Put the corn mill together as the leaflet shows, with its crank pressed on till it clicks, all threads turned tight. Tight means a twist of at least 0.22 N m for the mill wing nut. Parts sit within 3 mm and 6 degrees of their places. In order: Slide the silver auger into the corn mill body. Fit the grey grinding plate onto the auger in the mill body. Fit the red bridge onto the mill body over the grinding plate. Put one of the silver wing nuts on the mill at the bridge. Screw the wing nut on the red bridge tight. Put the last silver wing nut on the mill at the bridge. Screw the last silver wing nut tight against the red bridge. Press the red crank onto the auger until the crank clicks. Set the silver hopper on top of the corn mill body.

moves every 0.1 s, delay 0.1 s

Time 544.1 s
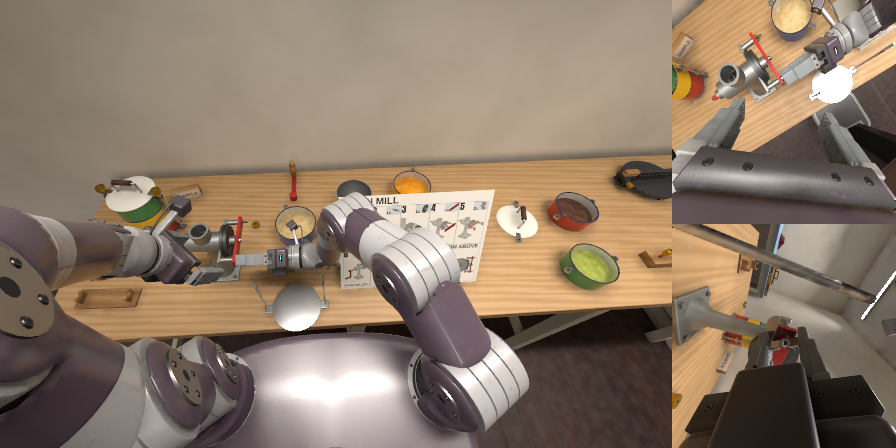C556 R436673338400501496501413450035e506608321 L431633316510590542576520438094e454531253 E497556

R501498498487500500500
R501497498463500499500
R501497498447500497500
R501497498441500497500
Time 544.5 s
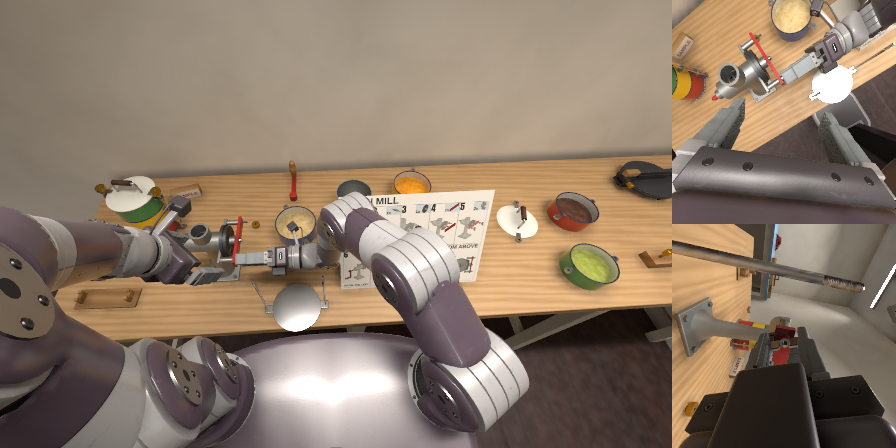C556 R436673338400501496500402482035e506607322 L431633316510590542576520438094e454531253 E497556

R501497498440501497500
R502497498440501498500
R502497498441501498500
R502498498441500498500
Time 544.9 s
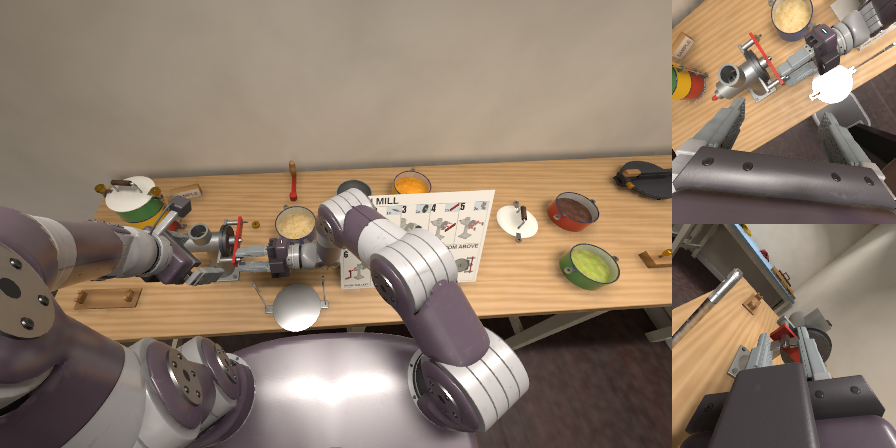C556 R436672338400501496496417556035e505607322 L431633316510590542576520438094e454531252 E497556

R501498498440500498500
R502498498440501498500
R502498498441501497500
R502498498441501497500
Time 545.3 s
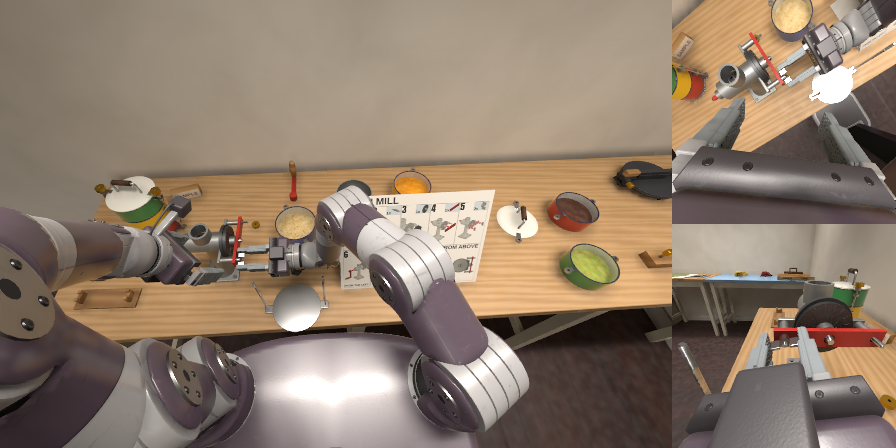C556 R436672338400501495495490599035e505606323 L431633316510590542576520438094e454531252 E497556

R502498498440501497500
R502498498441501497500
R502498498451501498500
R502498498471501499500
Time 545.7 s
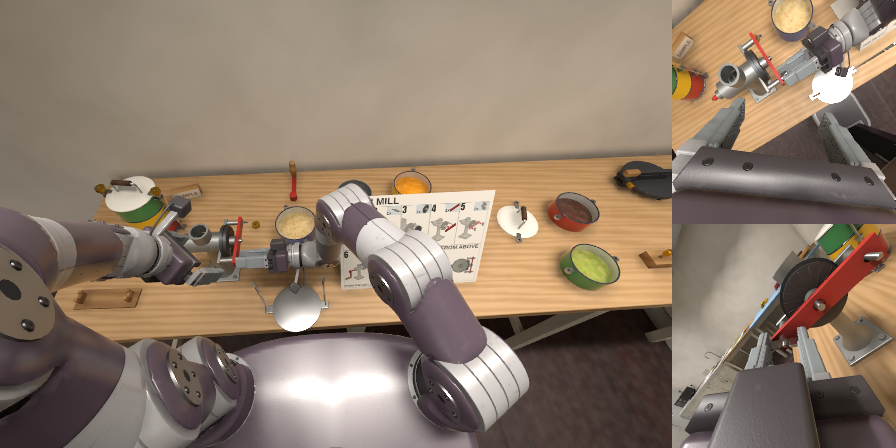C557 R436672338400501495497570571035e505606324 L431633316510590542576520438094e454531252 E497556

R502498497486501500500
hold
R502497497499500500500
hold
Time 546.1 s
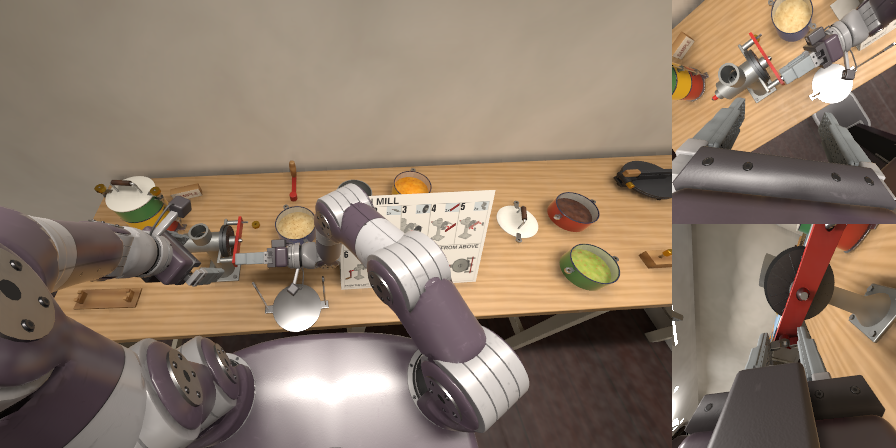C557 R436672338400501496499587549035e504606324 L431633316510590542576520438094e454531252 E497556

hold
R502497497501500500510
R502497497501500500509
hold
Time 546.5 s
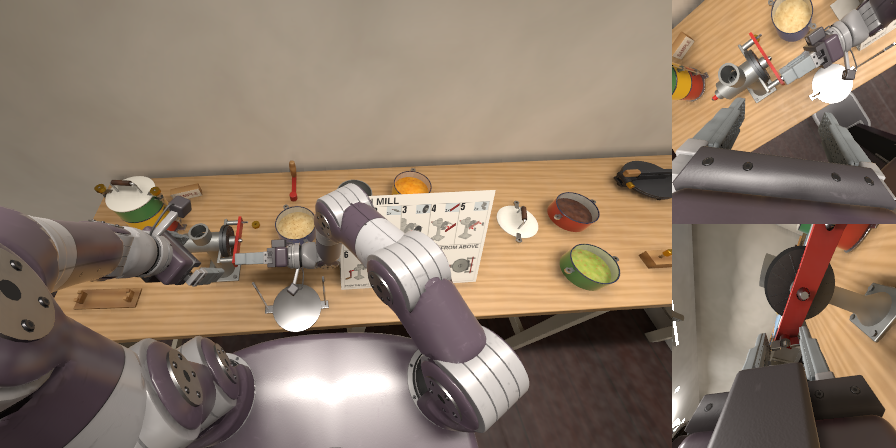C556 R436672338400501496498587549045e504606324 L431633316510590542576520438094e454531252 E497556

R501500499
R500500500513500501500
R501499500536500502500
R501499499553500503500
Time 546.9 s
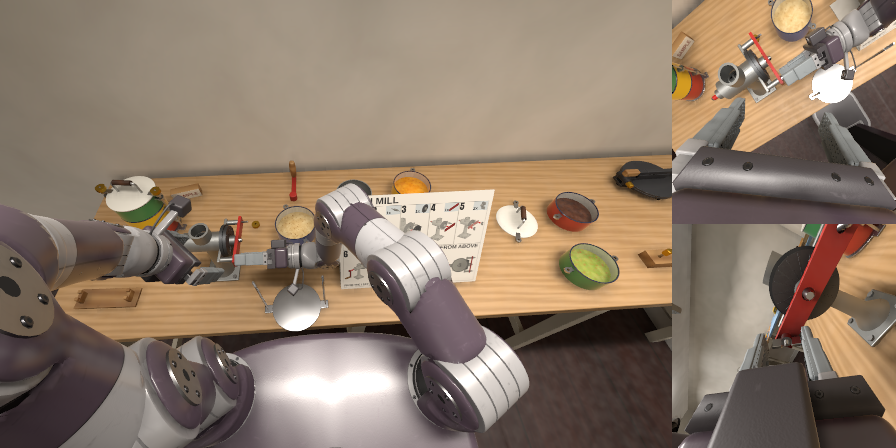C556 R436672339400501496498580560044e504606325 L431633316510590542576520438094e453531253 E497556

R501499498559499503500e499499500
R501498498560499503500
R502499498560500503500
R502500498559500503500
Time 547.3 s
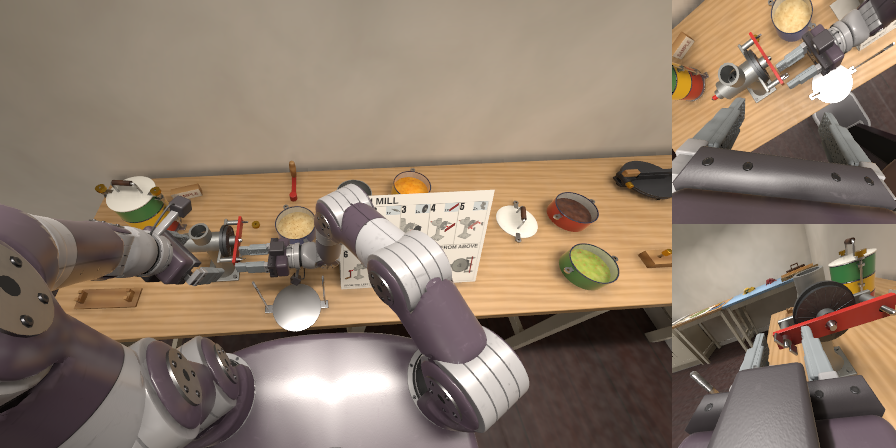C556 R436672338400501495495506600044e504606325 L431634316510590542576520438094e453531253 E497556

R501499498559500503500
R501499498559500503500
R501500499560499504500
R501500499560499503500
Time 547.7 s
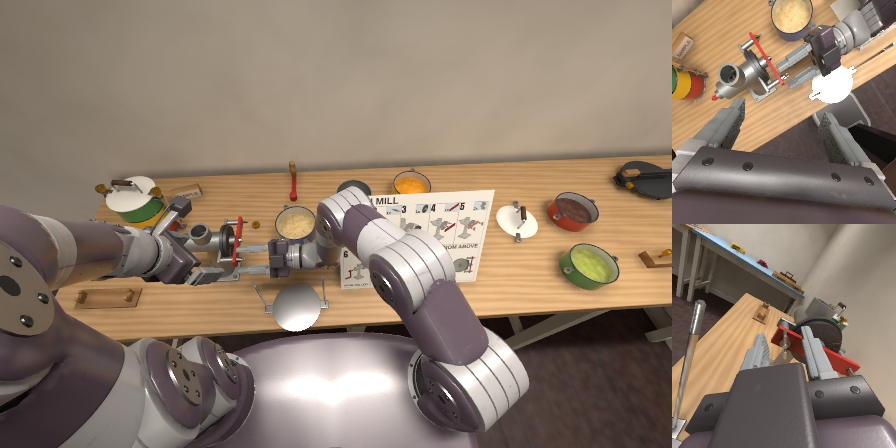C556 R436672338400501496496427568044e505606323 L431633316510590542576520438094e453531253 E497556

R501500499559500503500
R501500499559500504500
R501500498559500504500
R501499499549500503500
